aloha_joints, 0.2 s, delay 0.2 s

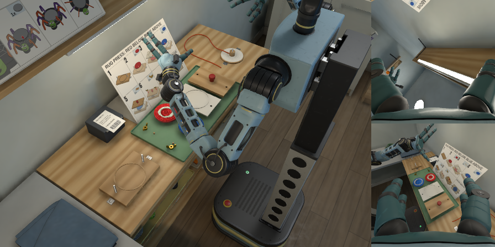R joints 1 42 33 143 104 -87 74, 354 -186 407, 39 80 -46, 89 -45 -3, 112, tips 19 -66 131, 19 66 131, -19 66 131, -19 -66 131. L joints -1 39 -8 122 -65 26 -11, 501 117 363, 61 -77 19, 59 60 55, 112, tips 19 94 113, 19 -92 115, -19 -92 115, -19 95 113. Torso joints 769. Base. Camera -142 972 1141, 36 -54 -76, -83 -55 0
[-0.014, 0.673, -0.138, 2.137, -1.135, 0.447, -0.200, 1.00, 0.019, 0.094, 0.113, 0.019, -0.092, 0.115, -0.019, -0.092, 0.115, -0.019, 0.095, 0.113, 0.017, 0.727, 0.569, 2.498, 1.820, -1.521, 1.285, 1.00, 0.019, -0.066, 0.131, 0.019, 0.066, 0.131, -0.019, 0.066, 0.131, -0.019, -0.066, 0.131, 0.769, 0.000, 0.000, 0.000]

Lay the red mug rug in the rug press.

[0.123, 0.713, -0.428, 2.089, -1.908, 0.867, -0.189, 1.00, 0.019, 0.094, 0.113, 0.019, -0.093, 0.113, -0.019, -0.093, 0.113, -0.019, 0.095, 0.113, 0.015, 0.725, 0.569, 2.498, 1.820, -1.521, 1.283, 1.00, 0.019, -0.066, 0.131, 0.019, 0.066, 0.131, -0.019, 0.066, 0.131, -0.019, -0.066, 0.131, 0.769, 0.000, 0.000, 0.000]
